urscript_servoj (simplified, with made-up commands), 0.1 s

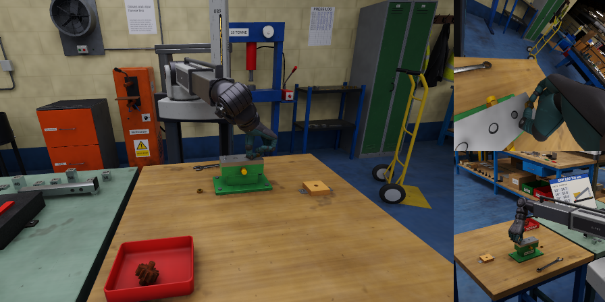R joints -29 87 217 35 -100 -108, 566 396 92, 0 -1 -100, -76 65 -1, 0, tips 18 33 103, 19 61 104, 7 35 83, -8 31 75, -17 31 67. Torso joints 709. Base. Camera 1295 414 394, -92 -15 -36, -15 99 -2
servoj([-0.5017, 1.5202, 0.217, 0.6026, -1.7466, -1.8864])
rq_move(255)
set_thumb([0.018, 0.033, 0.103])
set_index([0.019, 0.061, 0.104])
set_middle([0.007, 0.035, 0.083])
set_ring([-0.008, 0.031, 0.075])
set_little([-0.017, 0.031, 0.067])
set_torso([0.709])
set_base([0.000, 0.000, 0.0000])

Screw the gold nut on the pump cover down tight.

servoj([-0.4795, 1.5157, 0.168, 0.6415, -1.4847, -1.5320])
set_thumb([0.018, 0.039, 0.100])
set_index([0.020, 0.055, 0.101])
set_middle([0.007, 0.033, 0.079])
set_ring([-0.008, 0.030, 0.071])
set_little([-0.015, 0.031, 0.063])
set_base([0.000, 0.000, 0.0001])
